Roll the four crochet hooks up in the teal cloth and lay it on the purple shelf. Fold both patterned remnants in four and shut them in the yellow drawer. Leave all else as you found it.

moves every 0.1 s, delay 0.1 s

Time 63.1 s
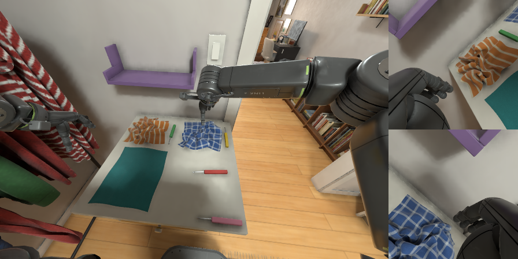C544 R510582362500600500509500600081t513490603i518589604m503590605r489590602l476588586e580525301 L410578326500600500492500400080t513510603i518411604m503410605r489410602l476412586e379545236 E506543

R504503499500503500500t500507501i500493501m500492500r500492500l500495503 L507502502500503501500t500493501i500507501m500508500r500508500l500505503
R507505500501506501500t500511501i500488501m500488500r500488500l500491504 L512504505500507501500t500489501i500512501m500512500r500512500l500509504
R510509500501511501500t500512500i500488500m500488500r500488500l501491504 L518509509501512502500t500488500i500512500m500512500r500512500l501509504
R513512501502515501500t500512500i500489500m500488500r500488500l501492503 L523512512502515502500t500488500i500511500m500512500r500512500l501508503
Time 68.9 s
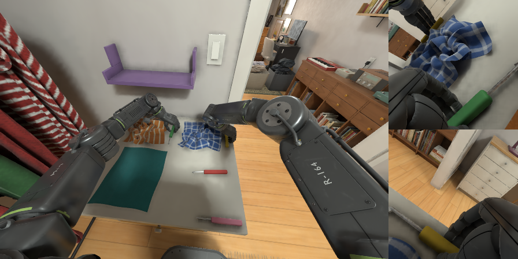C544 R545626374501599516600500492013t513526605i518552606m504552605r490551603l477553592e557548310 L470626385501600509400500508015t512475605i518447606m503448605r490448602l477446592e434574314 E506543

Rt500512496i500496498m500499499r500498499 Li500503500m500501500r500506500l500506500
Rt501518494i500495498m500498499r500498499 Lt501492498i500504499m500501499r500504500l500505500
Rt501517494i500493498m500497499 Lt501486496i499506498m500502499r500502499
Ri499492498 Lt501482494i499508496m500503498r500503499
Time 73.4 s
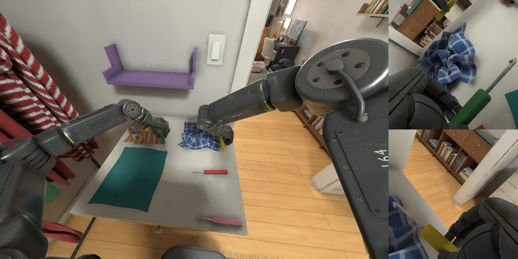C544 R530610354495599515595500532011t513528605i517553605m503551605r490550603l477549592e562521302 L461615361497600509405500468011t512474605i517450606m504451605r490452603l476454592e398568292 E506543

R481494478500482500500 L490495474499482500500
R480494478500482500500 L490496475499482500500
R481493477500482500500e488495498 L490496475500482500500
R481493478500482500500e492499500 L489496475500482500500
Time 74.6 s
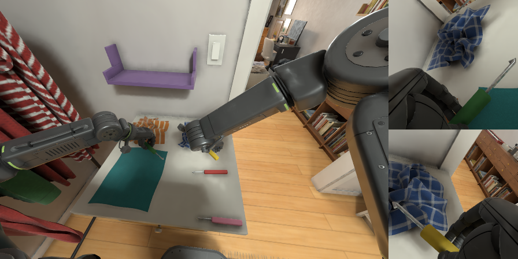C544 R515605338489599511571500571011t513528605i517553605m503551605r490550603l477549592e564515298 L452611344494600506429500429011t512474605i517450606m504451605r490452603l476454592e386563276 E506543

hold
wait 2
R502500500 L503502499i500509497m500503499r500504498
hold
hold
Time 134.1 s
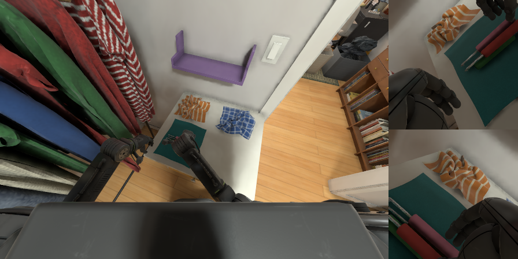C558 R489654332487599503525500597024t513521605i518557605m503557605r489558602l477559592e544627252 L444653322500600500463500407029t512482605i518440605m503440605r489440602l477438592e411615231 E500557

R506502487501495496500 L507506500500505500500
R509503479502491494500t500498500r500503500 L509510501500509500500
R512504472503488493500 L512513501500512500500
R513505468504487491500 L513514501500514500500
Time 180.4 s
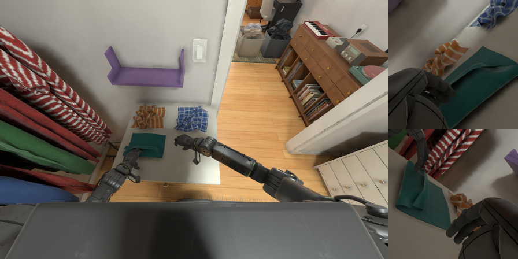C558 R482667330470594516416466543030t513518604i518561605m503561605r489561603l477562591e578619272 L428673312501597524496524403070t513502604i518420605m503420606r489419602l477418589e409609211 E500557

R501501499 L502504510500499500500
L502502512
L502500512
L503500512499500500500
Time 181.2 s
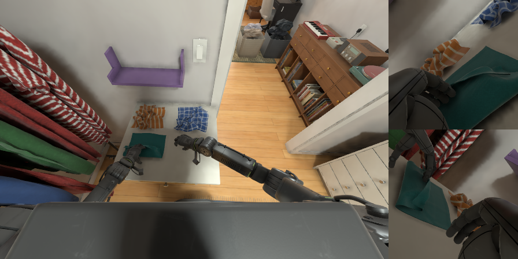C558 R482667330470594516416466543030t513518604i518561605m503561605r489561603l477562591e578619272 L429675321501598522497522402070t513502604i518420605m503420606r489419602l477418589e409613219 E500557

L502503507497501501500
L502504506496500501500
L502504506495500500500
L502506504492500500500
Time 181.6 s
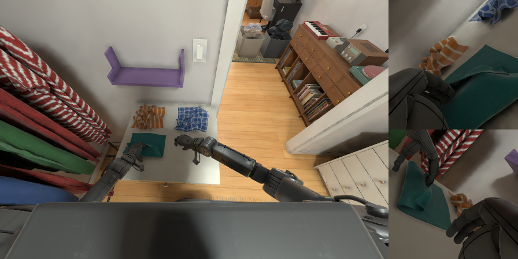C558 R482667330470594516416466543030t513518604i518561605m503561605r489561603l477562591e578619272 L429676324501598517497517402070t513502604i518419605m503419606r489419602l477418589e408613224 E500557

L502507504490500500500
L502507502489500501500
L502507500490500501500
L502507497492500501500
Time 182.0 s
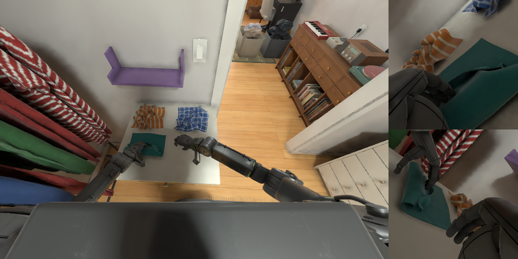C558 R482667330470594516416466543030t513518605i518561605m503561605r489561603l477562591e578619272 L429678325500600508497508400071t513502604i518419605m503419605r489419602l477418589e406613229 E500557

L502508496493500500500m500501500
hold
Li500504501m500504501
Lm500505501
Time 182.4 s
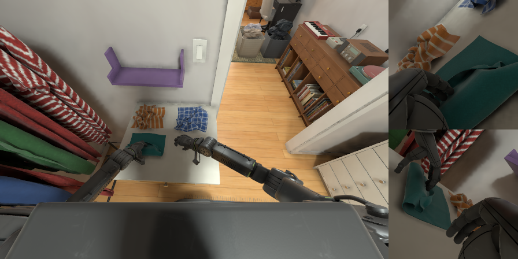C558 R482667330470594516416466543030t513518605i518561605m503561605r489561603l477562591e577619272 L428678325500600503497503400074t513502604i517415604m503415604r489419602l477418589e404612232 E500557

Li500506501m500506501
hold
hold
hold
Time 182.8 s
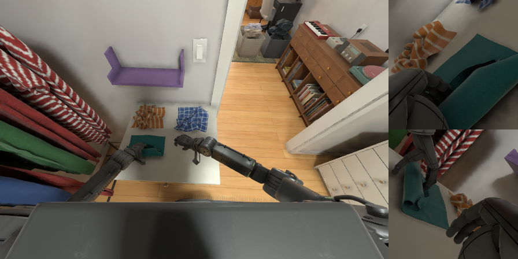C558 R482667330470594516416466543030t513518605i518561605m503561605r489561603l477562591e578619272 L429679324500600501497501400068t513502604i517421605m503421605r489419602l477418589e405612232 E500557

L501501499m500499500
Li500500501
Li500498500m500498500
hold
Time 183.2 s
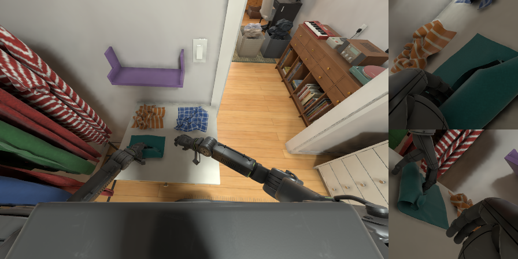C558 R482667330470594516416466543030t513518605i518561605m503561605r489561603l477562591e578619272 L429680324500600500497500400069t513502604i517421606m503421605r489419602l477418589e405612233 E500557

hold
hold
hold
hold
hold
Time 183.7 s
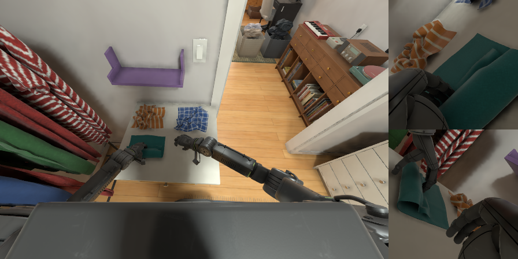C558 R482667330470594516416466543030t513518604i518561605m503561605r489561603l477562591e578619272 L429680324500600500497500400070t513502604i518420605m503420605r489419602l477418589e405612233 E500557

Lt500497500i500503500m500503500r500504500l500503501
Lt500495500i500504500m500505500r500506500l500504502
Lt500495500i500504500r500506500
Lt500495500i500504500m500505500r500506500l500504502
Lt500495500i500504500m500505500r500506500
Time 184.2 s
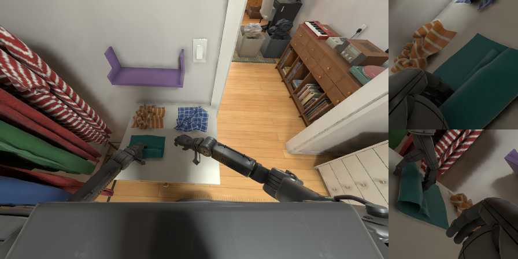C558 R482667330470594516416466543030t513518604i518561605m503561605r489561603l477562591e578619272 L429680324500600500497500400061t513497605i517424605m503424605r489425602l477422591e405612233 E500557

Lt500495500i500504500m500505500r500506500l500504501
Lt500496500i500504500m500505500r500505500l500505500
Lt500496500i500504500m500505500r500505500l500505500
Lt500496500i500505500m500505500r500505500l500504500
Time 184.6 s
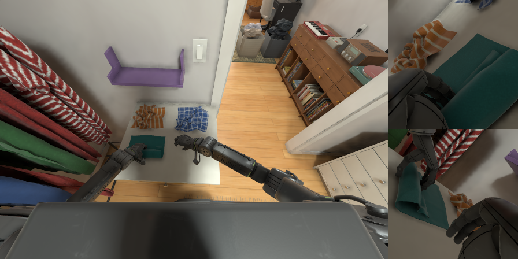C558 R482667330470594516416466543030t513518605i518561605m503561605r489561603l477562591e578619272 L429680324500600500497500400049t513492605i517429605m503431606r489432602l477429592e405612233 E500557

Lt500496500i500505500m500505500r500505500l500505500
Lt500496500i500505500m500506500r500505500l500505500
Li500505500m500506500r500505500l500504500
Lt499500500i500505500m500506500r500505500l500505500
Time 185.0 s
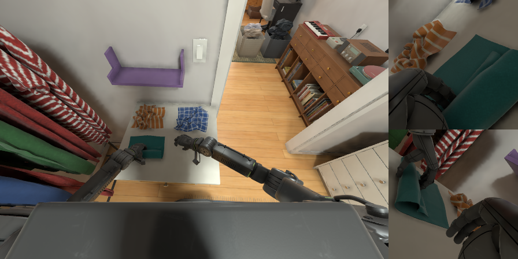C558 R482667330470594516416466543030t513518604i518561605m503561605r489561603l477562591e578619272 L429680324500600500497500400046t513492605i517433606m503434606r489436602l477434592e405612233 E500557

Li500505500m500507499r500505500l500505500
Lt499499500i500506500m500507499r500505500l500505500
Lt500499500i500506500m500507499r500505500l500505500
Lt500499500i500506500m500507499r500505500l500505500
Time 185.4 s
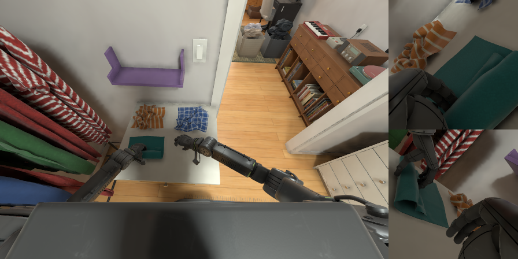C558 R482667330470594516416466543030t513518605i518561605m503561605r489561603l477562591e578619272 L429680324500600500497500400046t513496605i517437606m503439606r489441602l477440592e404612233 E500557

Li500507499m500507499r500506500l500505500
Lt499498500i500508499m500507499r500506500l500505500
Li500507499m500507499r501506500l500506500
Lt499497500m500507499r501507499l500506500
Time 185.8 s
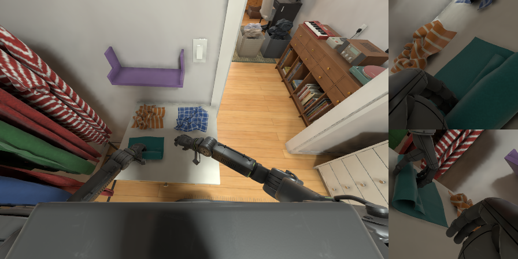C558 R482667330470594516416466543030t513518604i518561605m503561605r489561603l477562591e578619272 L429680324500600500497500400045t513501604i517442606m503444606r489446603l476447592e404612233 E500557

Lt499497500m501505499r501507499l501506500
Lt499490501i500505499m501503499r500504499l501499500
Lt499482500i500508498m501504498r500504498
Lt499476499i500511497m500506497r500505498
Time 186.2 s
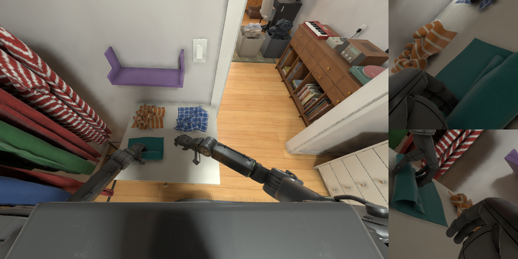C558 R482667330470594516416466543030t513518604i518561605m503561605r489561603l477562591e578619272 L429679324500600500497500400045t514502604i517443606m504445606r489448603l477451592e404612233 E500557

Lr501504498
L502502498
hold
Lr500503499
hold
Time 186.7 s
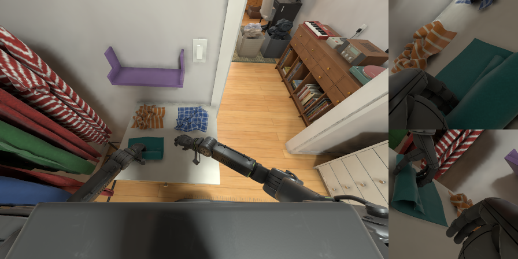C558 R482667330470594516416466543030t513518605i518561605m503561605r489561603l477562591e578619272 L429679324500600501497501400044t515501604i518443606m503445605r490448602l477449592e404612233 E500557

hold
hold
hold
hold
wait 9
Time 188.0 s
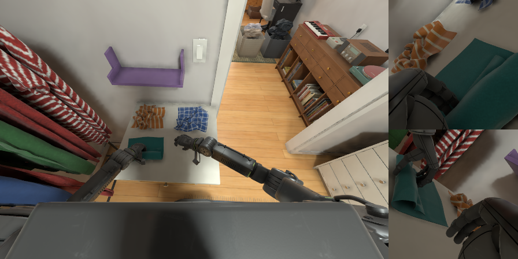C558 R482667330470594516416466543030t513518604i518561605m503561605r489561603l477562591e578619272 L429679324500600501497501400044t515500604i518443606m503445605r489447602l477449592e404612233 E500557

hold
hold
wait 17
L502502499497500500500
L502501499494501500500e491492516
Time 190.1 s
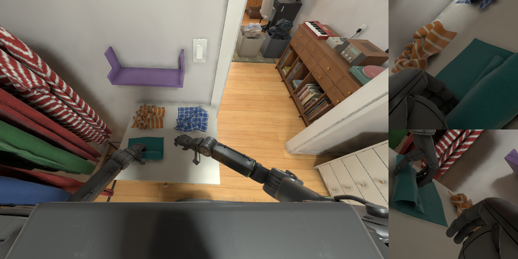C558 R482667330470594516416466543030t513518604i518561605m503561605r489561603l477562591e578619272 L429679324500600500497500400044t515500604i518443606m503445605r489447602l477449592e404612233 E500557

L502500500491501501500
L502499501488500501500
L502498502486500501500
L502498501485500500500
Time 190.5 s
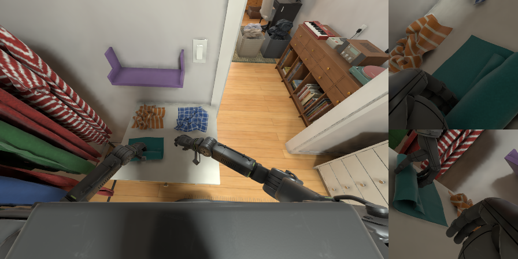C558 R482667330470594516416466543030t513518604i518561605m503561605r489561603l477562591e578619272 L429679325499599487497487401044t515500604i518443606m503445605r489448602l477449592e403611239 E500557

L502498502485500500500
L501498502486500501500
L502498502486500501500
L502499502486500501500
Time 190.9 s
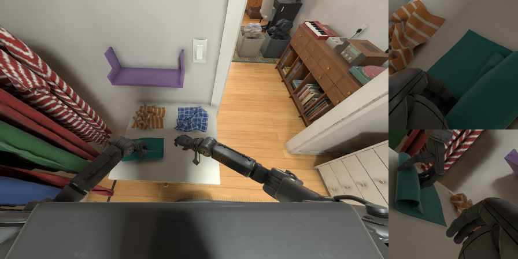C558 R482667330470594516416466543030t513518604i518561605m503561605r489561603l477562591e578619272 L429679325499596472497472404044t515500604i518443606m503445606r489448602l477449592e402611245 E500557

L502499502485500501500
L501499502486500501500
L502499501488501500500e504496525
L502499501491501500500l500501500
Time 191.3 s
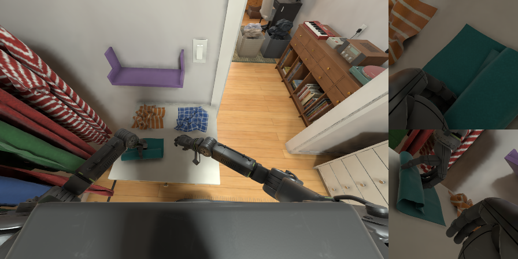C558 R482667330470594516416466543030t513518604i518561605m503561605r489561603l477562591e578619271 L429678325499590456497456410044t515500604i518443606m503444606r489448602l477449592e404611253 E500557

L501498500494500500500
hold
hold
hold
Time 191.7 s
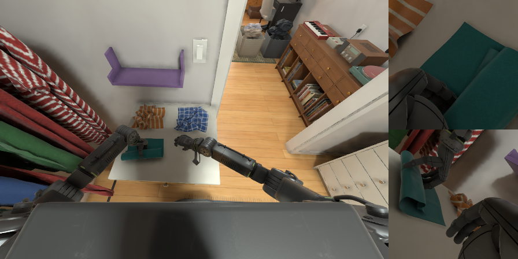C558 R482667330470594516416466543030t513518604i518561605m503561605r489561603l477562591e578620271 L429678326499587450497450413044t515500604i518443606m503444606r489448602l477450592e405610257 E500557

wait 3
L500500498
hold
hold
L501500499
hold
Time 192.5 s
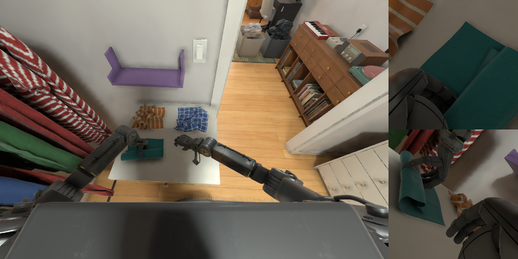C558 R482667330470594516416466543030t513518604i518561605m503561605r489561603l477562591e578620271 L429678326499587450497450413044t515500604i518443606m503444606r489448602l477450592e405610257 E500557

hold
L502500499498500501500e498495510
L502499500495500501500e498493516
L501499501491500501500e500491523
L502499502488500500500e503490528
L501499502486500501500e505490531
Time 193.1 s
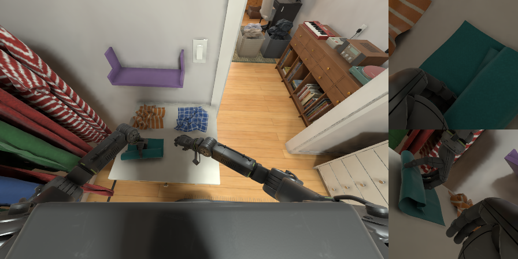C558 R482667330470594516416466543030t513518604i518561605m503561605r489561603l477562591e578619272 L429678326498584446497446416044t515500604i518443606m503444606r489448602l477450592e405608261 E500557

L501499502486500501500e507489533
L502499502486501501500e508487534
L502499502486501501500e508482536
L501499502486500501500e509480539
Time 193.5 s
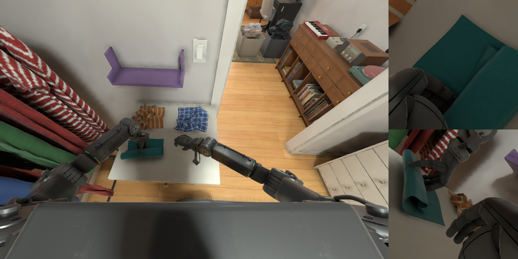C558 R482667330470594516416466543030t513518604i518561605m503561605r489561603l477562591e578619271 L429677326497572431497431428044t515500604i518443606m503444606r489449602l477450592e407604274 E500557

L501499502486500501500e512478539
L501499502486500501500e517480539
L501499502486500501500e522482538
L500499502488500501500e523485532
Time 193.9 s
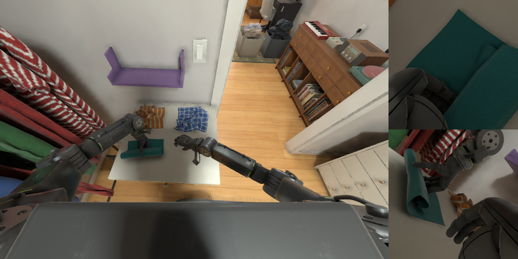C558 R482667330470594516416466543030t513518604i518561605m503561605r489561603l477562591e578620271 L429677327497561421497421439044t515500604i518443606m503444606r489449602l477450592e409598283 E500557

L501498501491500501500t500481497i500512497m500509498l500502500
L501498500t500488498i500509499m500509500r500501500l500508500e515494516
L501499498498500500500t499502501i500494502m500498502r500501501l500504500
Lt499501502i500497503m500500502r500504501l500506500
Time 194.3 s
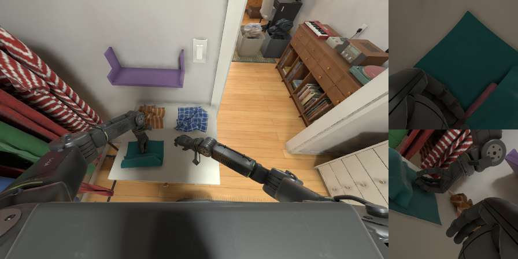C558 R482667330470594516416466543030t513518604i518561605m503561605r489561603l477562591e578620271 L429676328497551414498414450005t514474602i518458602m503455603r490451601l477452592e414594291 E500557

Lt499500502i500499502m500502501r500504500l500504500
Lt500495501i500503501r500506500l500501500
L501499497t500494500i500505500
Lt500493500i500503500
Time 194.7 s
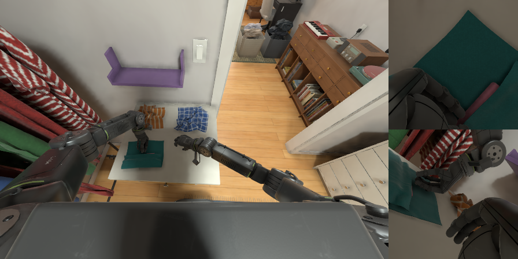C558 R482667330470594516416466543030t513518605i518561605m503561605r489561603l477562591e578620271 L429677328497550414498414450004t513473605i518456606m503457605r489456602l477457592e415593292 E500557

R501500499 L501498498501500500500t500499500i500494500m500491500r500493500l500490500
L501495499504500500500t500507500i500489499m500486500r500486500l500485500
L501491500508500500500t500514500i500481500m500482500r500482500l500484500e485490496
L501486501513500500500t500516500i500482500m500486500l500485500e475483492
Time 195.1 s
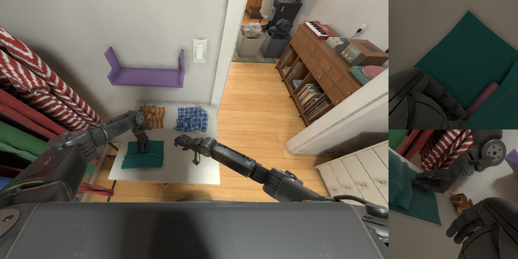C558 R482667330470594516416466543030t513518605i518561605m503561605r489561603l477562591e578620271 L429676328497551414498414449007t513472605i518453605m503451605r489451602l477449592e414593291 E500557

L501484500517500500500t500511500m500489500r500490500l500490500e469481487
L501487495518499499500i500494500r500493500l500493499
L500490490519498499500
L500493487519498499500
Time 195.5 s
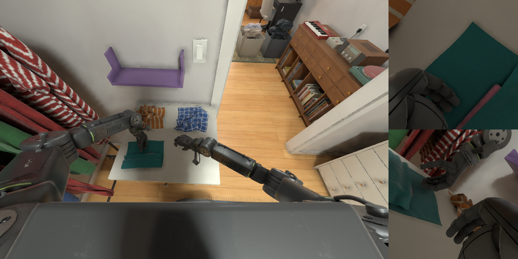C558 R482667330470594516416466543030t513518604i518561605m503561605r489561603l477562591e578620271 L428672328497568427498427432039t513487605i518435605m503434605r489435602l476433592e400586284 E500557

L500493486519498499500
L500494486518498499500
L500494486518498499500
L500495486519498500500
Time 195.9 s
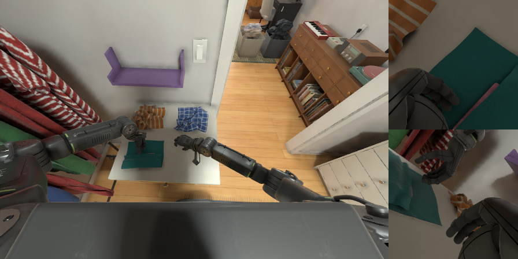C558 R482667330470594516416466543030t513518604i518561605m503561605r489561603l477562591e578620271 L428670325499583445499445417040t513487605i518435606m503434605r489434602l476432591e391582274 E500557

L501496486519497500500
L501498486519497500500
L501500485518498500500
L501502485519498500500
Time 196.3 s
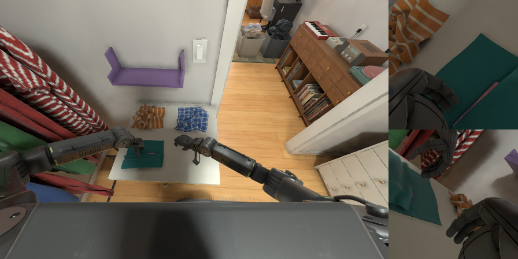C558 R482667330470594516416466543030t513518604i518561605m503561605r489561603l477562591e578619272 L428669322500594465502465406040t513487605i518434606m503434605r489434602l476432591e386580265 E500557

L502503485519498500500
L502504485519498500500
L502503485518498500500
L501503487515498500500
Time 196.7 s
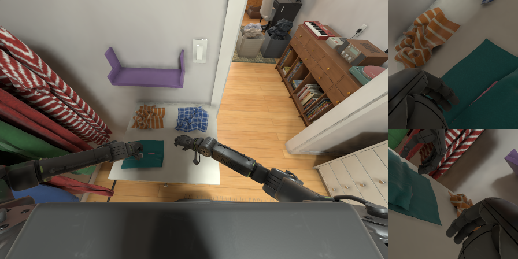C558 R482667330470594516416466543030t513518604i518561605m503561605r489561603l477562591e578619272 L428670319500599485505485401040t513487605i518434606m503434605r489434602l476432591e384581259 E500557

L502502490511499500500
hold
L501501497503500500500
L501501499
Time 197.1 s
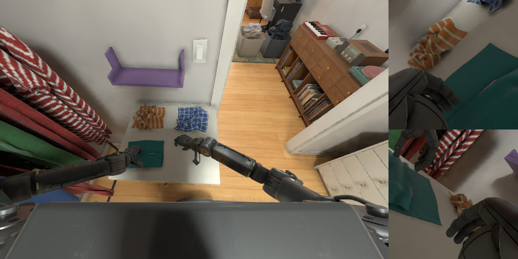C558 R482667330470594516416466543030t513518605i518561605m503561605r489561603l477562591e578619272 L428670316500600499506499400040t513487605i518434606m503434605r489434602l476432591e383582254 E500557

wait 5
L502501499
hold
hold
L502500498
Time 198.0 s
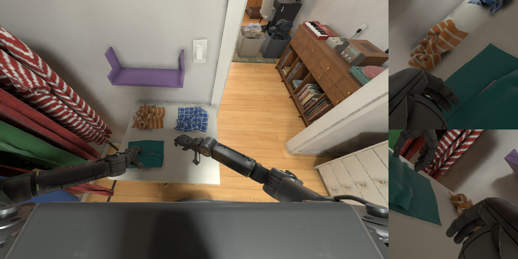C558 R482667330470594516416466543030t513518605i518561605m503561605r489561603l477562591e578619272 L428670316500600500506500400040t513487605i518434606m503434605r489434602l476432591e383582254 E500557

hold
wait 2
Le500502495
Le501507488
Le502512482
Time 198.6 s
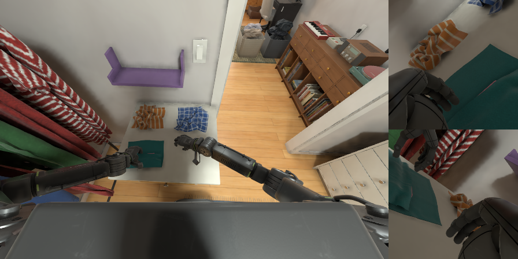C558 R482667330470594516416466543030t513518604i518561605m503561605r489561603l477562591e578620272 L428670316500600500506500400040t513487605i518434606m503434605r489434602l476432591e383582254 E500557

Le503515478
Le505517476
Le507518475
Le510521474
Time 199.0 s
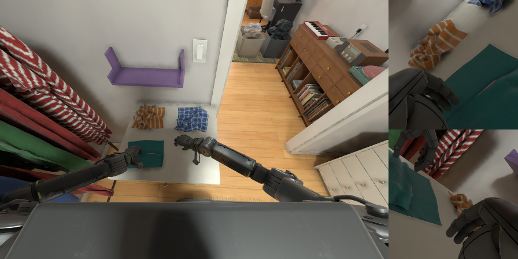C558 R482667330470594516416466543030t513518604i518561605m503561605r489561603l477562591e578619272 L428670316501600500506500400040t513487605i518434606m503434605r489434602l476432591e385589244 E500557

L501501499e513523472
Le517526471
L501500499e522527470
Le526529470
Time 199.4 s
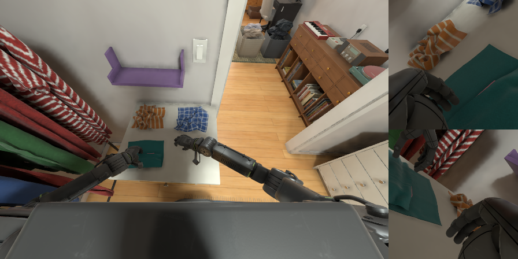C558 R482667330470594516416466543030t513518604i518561605m503561605r489561603l477562591e578619272 L428670316501600500506500400040t513487605i518434606m503434605r489434602l476432591e389596236 E500557

Le524524476
hold
L501501499
hold
